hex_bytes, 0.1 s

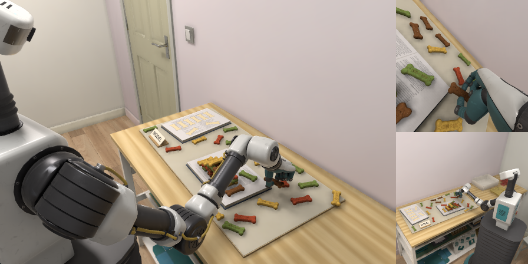R 228 684 791, 0 100 -1, 72 0 69, 7, tips 18 31 106, 18 62 108, 6 44 65, -10 42 58, -22 41 52. Base. Camera 734, -2 51 86, 100 5 0

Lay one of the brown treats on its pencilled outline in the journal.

82B8268048118098D7FFF800800800800800800800800800800800800800800800800800800
